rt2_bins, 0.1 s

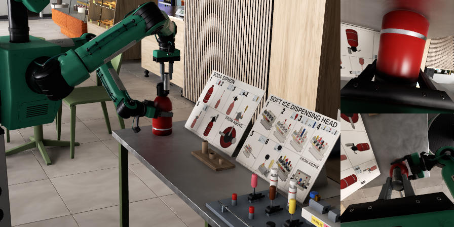R 676 -74 1076, 1 0 -100, -98 21 -1, 26. L 695 -29 902, 97 2 -26, -2 100 0, 89. Base. Camera -663 -1929 1624, 56 77 -30, 81 -59 1

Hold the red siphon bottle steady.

0 128 128 128 128 128 123 254 128 128 128 128 128 128 71 128 128 128
